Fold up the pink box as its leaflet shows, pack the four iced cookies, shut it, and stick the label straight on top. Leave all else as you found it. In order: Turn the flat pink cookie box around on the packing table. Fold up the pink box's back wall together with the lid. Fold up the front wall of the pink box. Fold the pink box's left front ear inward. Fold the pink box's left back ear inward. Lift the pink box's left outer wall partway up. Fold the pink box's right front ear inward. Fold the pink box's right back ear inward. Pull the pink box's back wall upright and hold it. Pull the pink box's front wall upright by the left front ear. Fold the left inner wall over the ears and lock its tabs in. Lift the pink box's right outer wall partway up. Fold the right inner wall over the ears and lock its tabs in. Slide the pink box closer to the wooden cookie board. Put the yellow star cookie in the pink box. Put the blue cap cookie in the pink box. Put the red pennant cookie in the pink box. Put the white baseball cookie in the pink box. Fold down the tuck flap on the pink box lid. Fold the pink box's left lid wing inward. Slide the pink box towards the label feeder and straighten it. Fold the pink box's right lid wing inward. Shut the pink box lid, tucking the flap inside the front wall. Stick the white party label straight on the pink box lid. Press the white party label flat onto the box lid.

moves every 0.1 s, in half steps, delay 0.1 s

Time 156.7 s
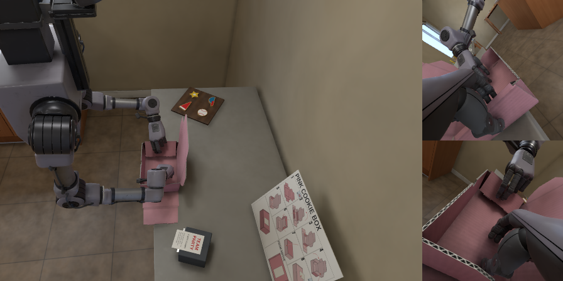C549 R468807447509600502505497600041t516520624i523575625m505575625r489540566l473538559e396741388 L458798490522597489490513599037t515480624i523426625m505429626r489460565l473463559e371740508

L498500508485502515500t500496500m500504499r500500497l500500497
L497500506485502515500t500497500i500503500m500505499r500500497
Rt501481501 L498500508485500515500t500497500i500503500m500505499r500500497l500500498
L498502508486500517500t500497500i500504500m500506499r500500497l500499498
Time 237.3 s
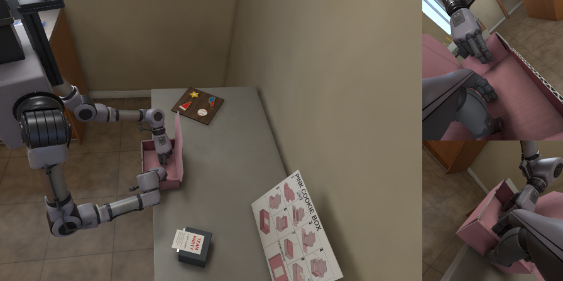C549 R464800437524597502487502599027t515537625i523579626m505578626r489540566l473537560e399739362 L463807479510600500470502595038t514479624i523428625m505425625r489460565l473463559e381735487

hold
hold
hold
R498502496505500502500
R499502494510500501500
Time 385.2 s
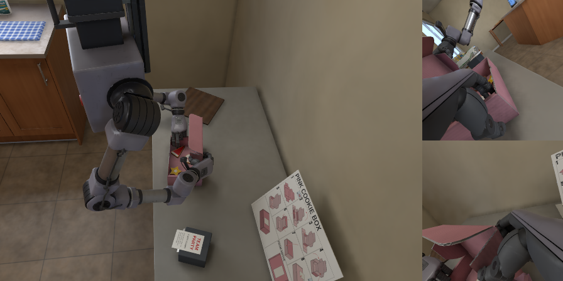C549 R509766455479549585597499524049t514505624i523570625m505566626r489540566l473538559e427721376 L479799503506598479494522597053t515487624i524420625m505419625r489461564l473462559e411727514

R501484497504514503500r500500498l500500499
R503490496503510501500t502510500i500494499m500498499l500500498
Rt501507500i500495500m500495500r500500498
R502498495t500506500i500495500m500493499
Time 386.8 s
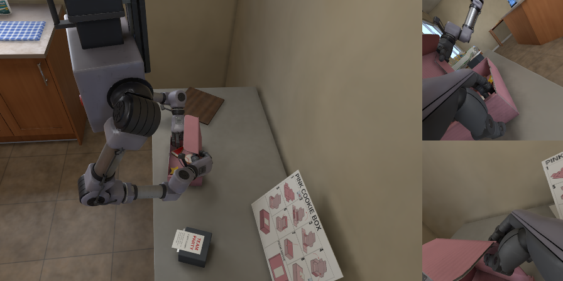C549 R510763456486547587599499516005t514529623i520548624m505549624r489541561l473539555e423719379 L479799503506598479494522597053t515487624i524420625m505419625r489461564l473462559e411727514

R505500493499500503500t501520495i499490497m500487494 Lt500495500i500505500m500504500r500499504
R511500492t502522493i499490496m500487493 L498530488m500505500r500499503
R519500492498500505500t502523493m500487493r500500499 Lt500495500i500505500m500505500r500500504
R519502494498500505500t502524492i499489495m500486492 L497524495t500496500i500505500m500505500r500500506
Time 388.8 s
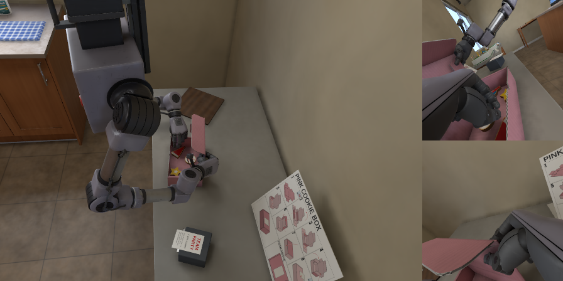C549 R516762455484546587599505515002t513529624i520546624m505546625r488542557l472540552e429722376 L479792488502593464464534587000t515463624i521449625m505448625r489460566l473462559e403727507

Rt504540481i498481490 L516548491490496507500t500495500
L510548493490498507500t501492497i500503499m500504498r500500499
L504532495493500504500t503478491i499512496m500510495r500500497l500500498
L502512499t502481492i499511496m500509495
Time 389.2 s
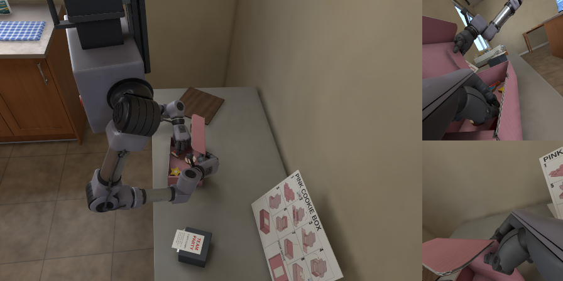C549 R516762455484546587599505515002t513529624i520546624m505546625r488543557l472540552e429722376 L482802486497590457460538583000t515458624i521448625m505451625r489460566l473462559e413729506

R498504501 Lt501491497i499507498m500504498r500500497l500500497
L498500501501500502500t500499499i500502499m500499500r500500497
Lr500500497l500500498
Lr500500497l500500498
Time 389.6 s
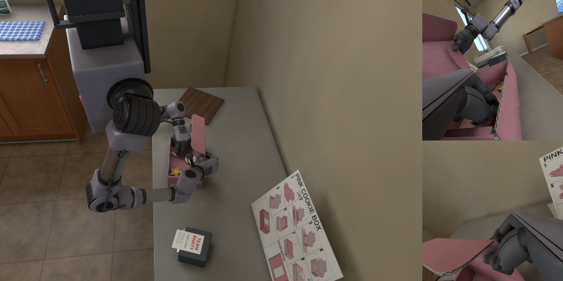C549 R516762455484546587599505515002t513529624i520546624m505546625r488543557l472540552e429722376 L482802486497590457460538583000t515459624i521449626m505451624r489460562l473462556e415729506

Lr500499498l500499498
hold
Rt503540480m500479485r500500499l500501499 Lr500499501l500499500
Lr500500501
L498502501m500501500
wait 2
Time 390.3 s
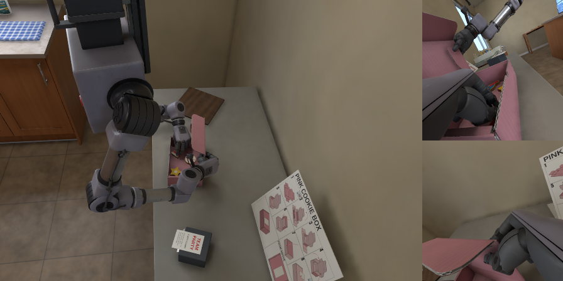C549 R516762455484546587599505515002t513529624i520546624m505546625r488543556l472540551e429722376 L482802486497590457460538583000t515459624i521449625m505451624r488459560l473461554e415729506

hold
L496506500
L492512502
L494512501
L498508501
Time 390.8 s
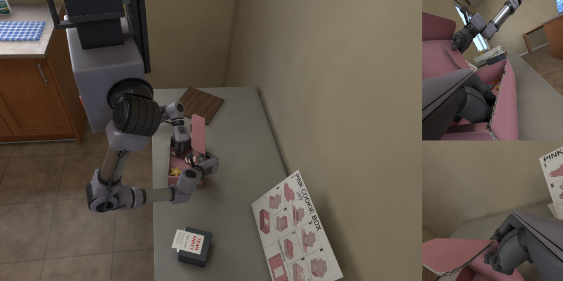C549 R516762455484546587599505515002t513529624i520546624m505546625r488543556l472540551e429722376 L481804486496590457460538583000t515459624i521449625m505451625r488459560l473461554e415729506

Lt502483493i499510496m500508496r500500501l500500501
Lt505468484i498519491m500515491r500500499l500500499
Lt507461476i498523488m500519487r500499498
Lt507463477l500499498
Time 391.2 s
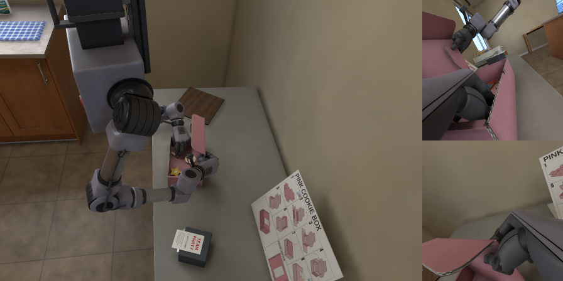C549 R516762455484546587599505515002t513529624i520546624m505546625r488543556l472540551e429722376 L481804486497590457460538583000t514455622i521449625m505452624r488459560l473461554e415729506

Lm500518488r500499497l500499498
L501504497t507466478l500499498
L503502494r500499498
L509502491500498500500m500517489
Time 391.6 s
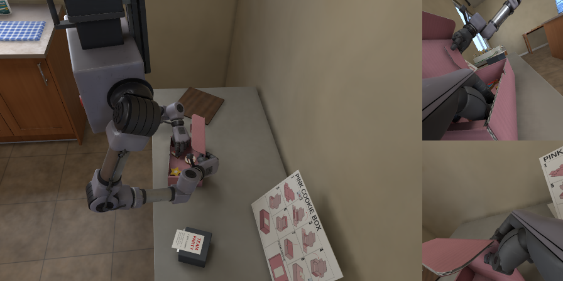C549 R516762455484546587599505515002t513529624i520546624m505546625r488543556l472540551e429722376 L481804486497590457460538583000t514453622i521448626m505452623r488458557l472460552e415729506

L511502487t506469480i498521489m500515490r500499498l500499498
L512502484t505475485i499518491m500514492
L512500484t505476487i499517492m500511493
L509498491t505475487i499518492m500512493r500500501l500500501
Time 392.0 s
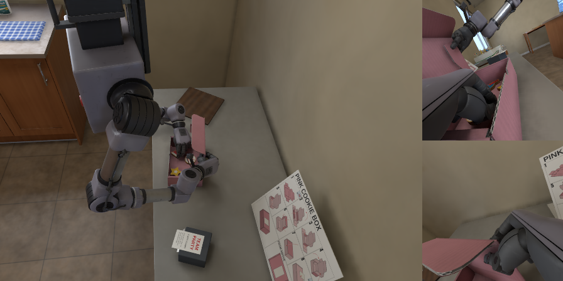C549 R516762455484546587599505515002t513529624i520546624m505546625r488543556l472540551e429722376 L484804483497590457459538583000t514454622i521448625m505453624r488456555l472459550e417729504

Lt505474486r500501502l500501501
Lt505473485i498519491m500513492l500501502
Lt505472484i498520490
L500500500502502499500t505471483i498521490m500513491
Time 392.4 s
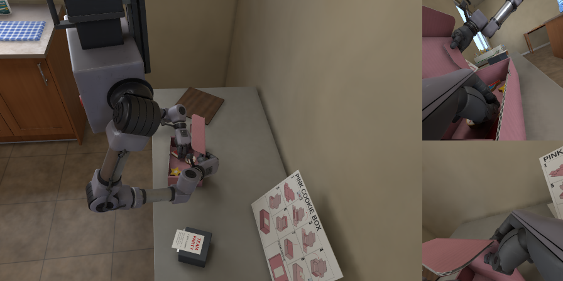C549 R516762455484546587599505515002t513529624i520546624m505546625r488543556l472540551e429722376 L485804482497590457459538583000t515454622i521448626m505453624r488457556l472460551e417729504

Rt502540481m500479484 L497494504514504497500t504478488i499516493m500510494r500499498l500499498
L495486507528508494500t502486493i499511496m500506497
L491488509534510491500t501495497i499507498m500502499r500499498
L494496510534510491500t500503500i500502499m500498501r500499498l500499498
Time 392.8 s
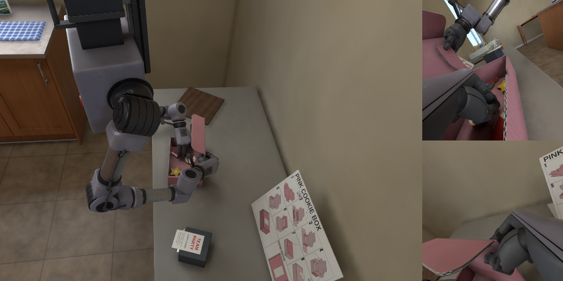C549 R516762455484546587599505515002t513529624i520546624m505546625r488543556l472540551e429722376 L484802484499595470464528589000t515454622i521448626m505453624r488456555l472459550e413729502

L494500510534510491500t500503500m500497501r500500501l500500501
L493500508532510492500r500501503l500501503
L493502508530510493500i500501500r500502504l501502504
L495504507527508492500r500502504l500502503
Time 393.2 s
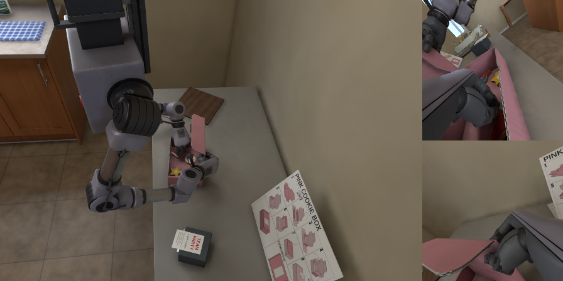C549 R516762455484546587599505515002t513529624i520546624m505546625r488543556l472540551e429722376 L483803487505600497473504596000t515458623i521448626m505450625r488457557l472460552e406728498

L497508504519506494500r500501503l500501502
L498510501
L498508501i500502499m500501500l500500501
L498506501
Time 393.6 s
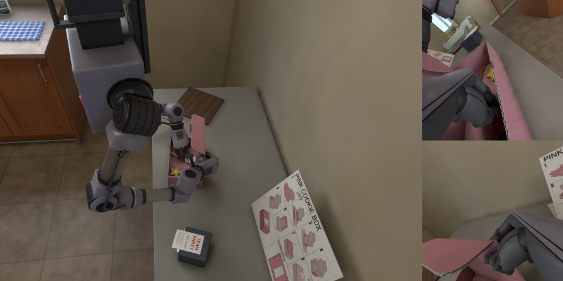C549 R516762455484546587599505515002t513529624i520546624m505546625r488543556l472540551e429722376 L483804488508600505476497597000t515459623i521448626m505450625r488458560l473461554e404728495

Lt500499500
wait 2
L502506499t501498500
L504506495
L507504492t501498499m500501499r500500501
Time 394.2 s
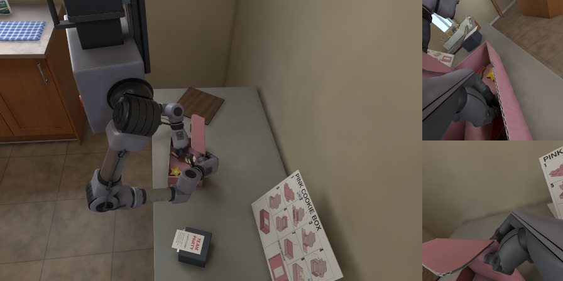C549 R516762455484546587599505515002t513529624i520546624m505546625r488543556l472540551e429722376 L483804488508600505476497597000t514459623i521449625m505450625r488458560l473461554e405728495

L512504489
L515504485m500501499
L514504483m500501500
L508504489
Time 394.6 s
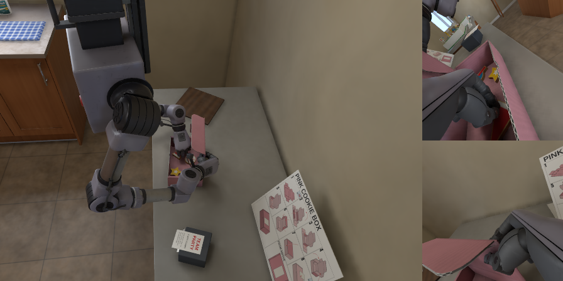C549 R516762455484546587599505515002t513529624i520546624m505546625r488543556l472540551e429722376 L485804486508600505476497597000t514460623i521451625m505451625r488458561l473461554e407728493

Lt501498499m500501500
hold
Li500498501
L501504497t500498499
L500504491
L500504484
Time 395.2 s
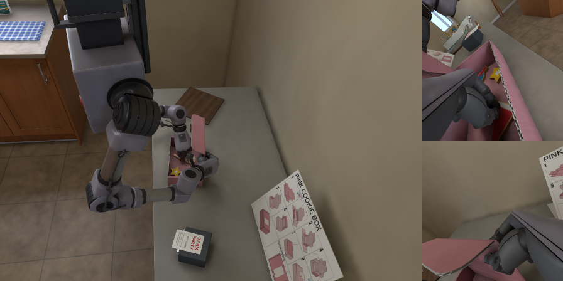C549 R516762455484546587599505515002t513529624i520546624m505546625r488543556l472540551e429722376 L486804485508600505476497597000t514461623i521451625m505451625r488458561l473461554e407729492

L497504479
L497502479
L497496479
L497490477497500499500
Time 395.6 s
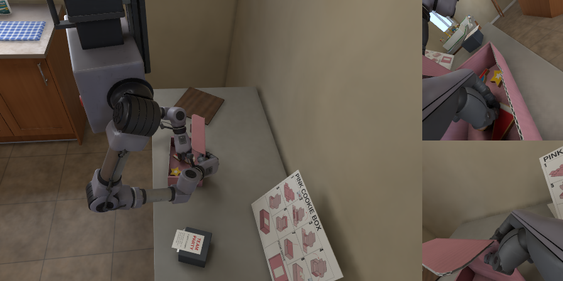C549 R516762455484546587599505515002t513529624i520546624m505546625r488543556l472540551e429722376 L486804481508600505476497597000t514460622i521450625m505451625r488458561l473461554e407728489

L493490458491500500500
L489496438485500501500t500498500i500501500
L490502431483500502500
L490504439485500501500t500498500
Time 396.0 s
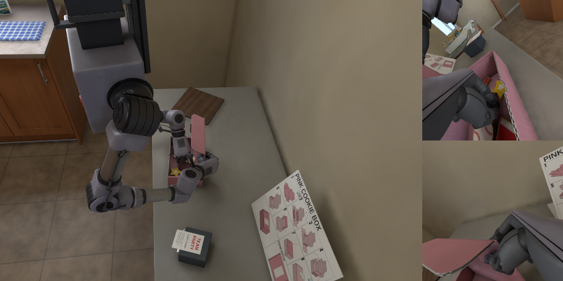C549 R516762455484546587599505515002t513529624i520546624m505546625r488543556l472540551e429722376 L485802472507600500476502597000t514460622i521448626m505451625r488458561l473461554e406728483

L493508463
L498514483
L504510498t500498499i500502499
L506504503
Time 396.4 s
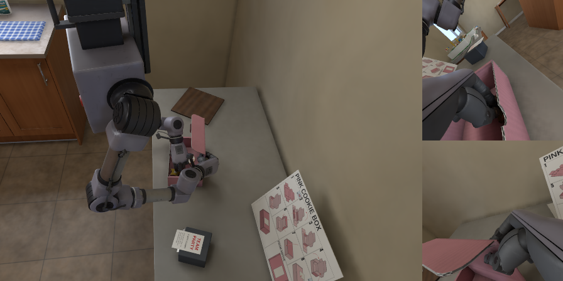C549 R516762455484546587599505515002t513529624i520546624m505546625r488543556l472540551e429722376 L483804463507600493476509597000t514459623i521449626m505451625r488458561l473461554e407727479

L510504506t502483494i499509496m500508496l500500501
L514504508t505468484i499517491m500515490r500500499l500501500
L518504508500500500500t506461477i498522488m500518487r500500498l500500498
L515504508r500499497
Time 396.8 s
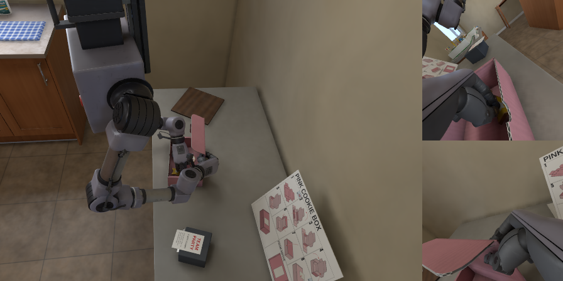C549 R516762455484546587599505515002t513529624i520546624m505546625r488543556l472540551e429722376 L485804464507600493476509597000t514456622i521450625m505452625r488458561l473461555e409727480

L510504506l500499498
Lt507466478r500499498l500499498
Lr500499498
Ll500499499
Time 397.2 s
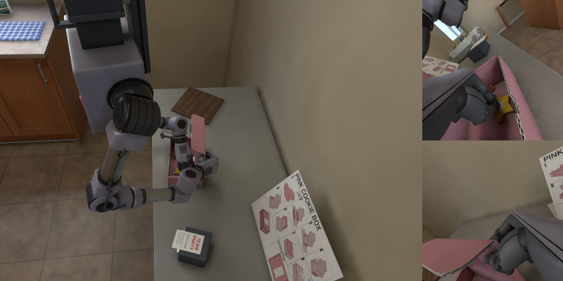C549 R516762455484546587599505515002t513529624i520546624m505546625r488543556l472540551e429722376 L488804464507599492476509597000t514453622i521450625m505453624r488457556l472460551e411728481

L501502502t506470481i498520490m500515490r500499498l500499499
L504496500497496495500t504477487i499515493m500511493r500499498l500499498
L511488494493492488500t503485492i499511496m500507496r500499498
L515490490491490480500t501493496i499506498m500503499r500499498l500499498
L520496487488486474500t500502499i500502499m500499500r500499498l500499498
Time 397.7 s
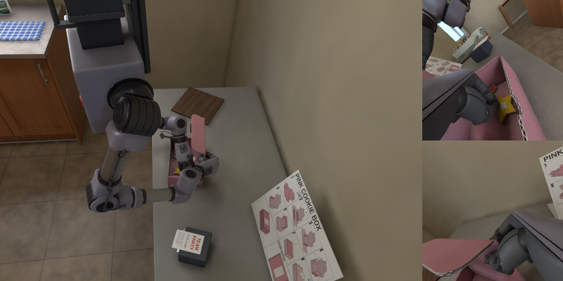C549 R516762455484546587599505515002t513529624i520546624m505546625r488543556l472540551e429722376 L489803464511599490473512596000t514454622i521448626m505452624r488456555l472459549e410728480

L524500485485484472500t500504500i500501500m500498501r500500501l500500501
L524502485484482470500m500498501r500501503l500502503
L524504485487484471500i500501500r500502504l501502505
L522506486487484473500r500502504
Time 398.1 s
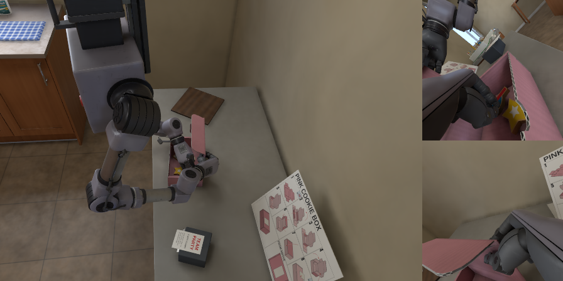C549 R516762455484546587599505515002t513529624i520546624m505546625r488543556l472540551e429722376 L495802460531593482467528590000t515458621i521448626m505450625r488456555l472459550e407727478

L516510491492490481500r500501503l500501503
L505514497
L502510504t500499500r500500501
L500504509t501493498i500505498m500504498r500501501l500500501
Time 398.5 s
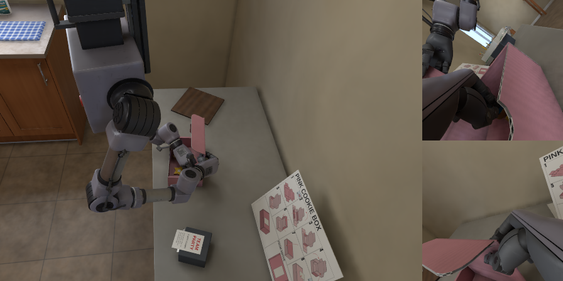C549 R516762455484546587599505515002t513529624i520546624m505546625r488543556l472540551e429722376 L498804458545587480465538586000t514458621i521448626m505449626r488458559l473461554e408727477

L500504513500500500500t503479490i499513494m500512493
L502502517t506467480i498521489m500518488r500500499l500500499
L502502520t506466478i498522488m500518487r500499498l500499498
L502502520t506468480r500499497
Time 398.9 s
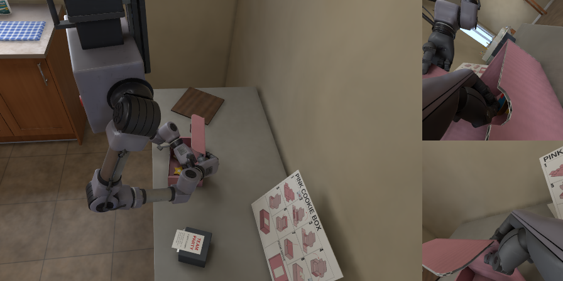C549 R516762455484546587599505515002t513529624i520546624m505546625r488543556l472540551e429722376 L499804461546587479465539585000t514454620i521449625m505451625r488459560l473461555e409727479

Lt507468480l500499498
L500502504r500499498
Lt507468480m500518488l500500498
L498502501i498522488r500499499l500500499
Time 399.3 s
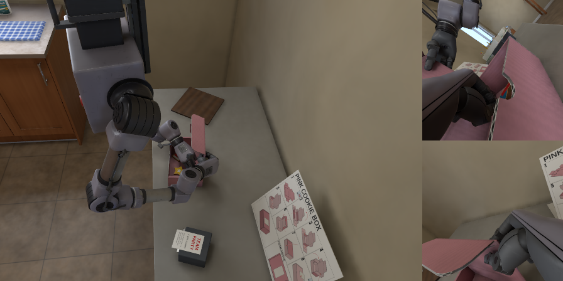C549 R516762455484546587599505515002t513529624i520546624m505546625r488543556l472540551e429722376 L499804464545587479465539585000t514452620i521449625m505451624r488457556l472460551e409728480

Rt500532487i499486493m500483488 L498500501t506472483i498519490m500516490r500499499l500499499
R499502498t500511497i500495498m500494496 L495486507501500502500t503488493i499507497m500503496r500501501l500500501
R501502497t500499500i500501500m500501500 L491470512498498505500t500519503i502479503m500479502r500501505l501502505
R500500496500500500500 L483456514492496515500t498540503i503463502m500468502r500503509l500502506
R502498495 L477450512489494526500t498543503i503471501m500465502r500502508
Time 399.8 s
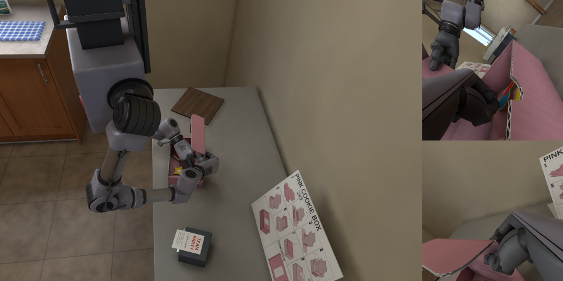C549 R516762455484546587599505516005t513527624i520546624m505547625r488543556l472540551e430722376 L498801465544587480464538585000t515453620i521444626m505447624r488458558l472461553e406727481

Rt500501499i500502501m500501500 L474446514488492532500t500528500i502482498m500479500l500501504
R502498499t500500499i500505501m500503500 L467444515487492534500t501510499r500500502l500501503
Rt501498500i501513502m500509500r500499503l500499502 L457438517487492534500
Rt502496500i502521500m500515500r500499505l501498505 L449436519487490534500t501500501
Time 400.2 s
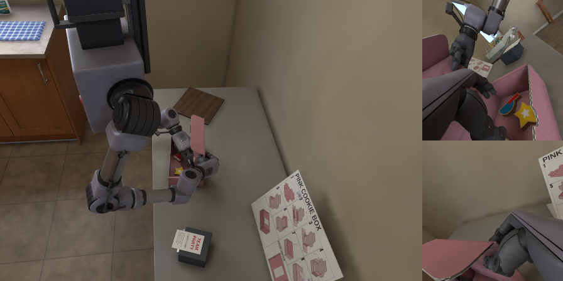C549 R516762454484546587599505515010t513524624i520548625m505549625r488543556l472540551e430722375 L491788468523594473449535579067t514494623i524412626m505412626r489460566l473462559e397726484

R499500498t503493500i502524497m500517500r500499505l501497505 L443432517488488536500i500501499m500501499
R500500496t503490500i502518499m500515500r500499506l500498505 L443430517490488535500t501499501
R502500487t502488500i501511501m500513500r500499505l500499504 L450424516490486535500
R502498478t501486500i501507502m500512500r500499504l500500503 L458422516487486534500
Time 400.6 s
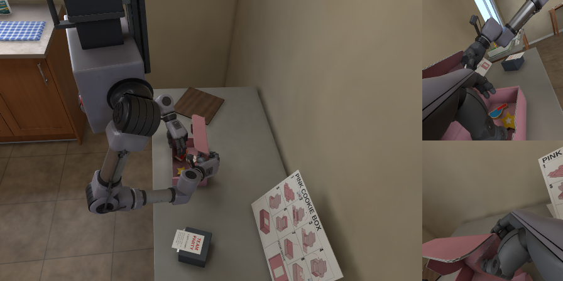C549 R516762454484546587599505516038t515516624i523572624m505567625r488541562l473537556e430721375 L479775472504595468437527573066t514494624i524413626m505413625r489460566l473462559e390723489

R501498472t500487500i501508501m500511500 L471422513486484533500
R501498468i501509500m500511500 L477426512488484532500
R502496458t499494500i501510500m500511500 L486454508493490520500
R505494450t499493500i501510500m500511500 L496484502
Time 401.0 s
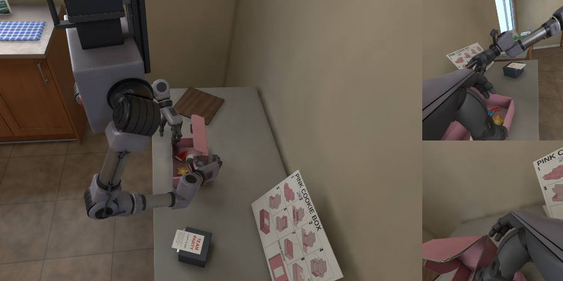C549 R516761448484546587599505516066t516501624i524582626m505581625r489540566l473537559e430720369 L471758475485590460424515563065t515494624i524413625m505413625r489460566l473462559e384721499

R505494447500498500500i501508500m500508500 L501498497498500501500
R507496455499494498500t500498500
R513504477496484497500t500501500m500502500
R520514498494474494500t500503500 L500502500
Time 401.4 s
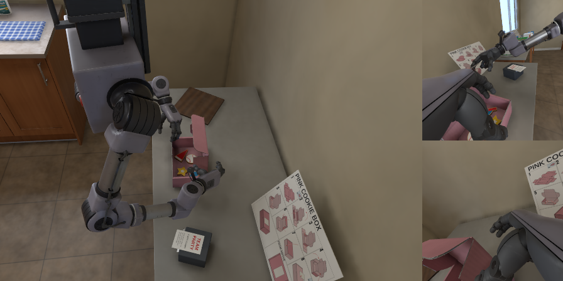C549 R517760437482546587598505518083t515494624i525592626m505593625r489540566l473537559e433717357 L470756475483589458422514561065t515494624i524413625m505413625r489460566l473462559e384721501

R526518513493466492500
R526518518493464492500t500503500
R524520519492464493500
R524520519492464493500t500502500
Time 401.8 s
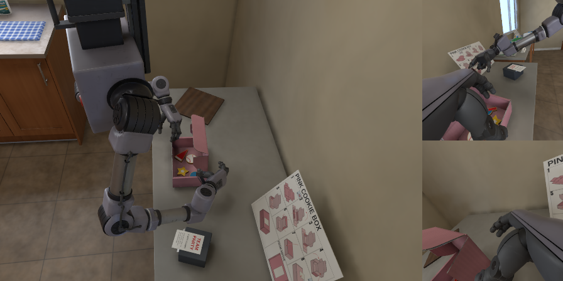C549 R522764439463552577591501542080t515498624i525593625m505593625r489540566l473537559e450722359 L470756475483589458422514561065t515494624i524413625m505413625r489460566l473462559e384721501

R525520521492464493500
R526520522492464493500
R525520521492464493500
R521518518492468493500
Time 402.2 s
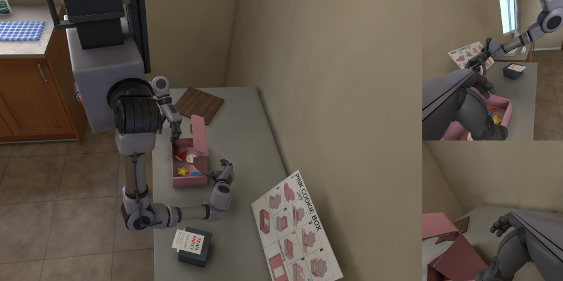C549 R526769442449558564578500562079t515500624i525593625m505593625r489540566l473537559e462726365 L471756475483589458422514561065t515494624i524413625m505413625r489460566l473462559e384721501

R514510513495480496500
R505502504499492498500
hold
hold
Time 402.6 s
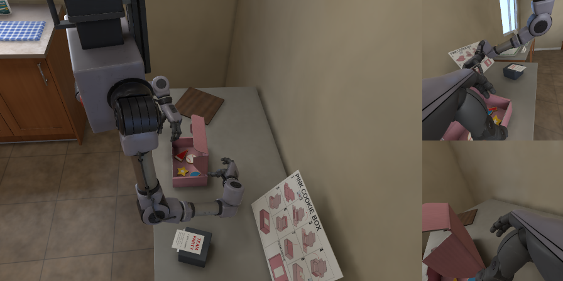C549 R529771445441561553567500574078t515500624i525593625m505593625r489540566l473537559e471727370 L471756475483589458422514561065t515494624i524413625m505413625r489460566l473462559e384721501

hold
hold
R499502503
R498502505
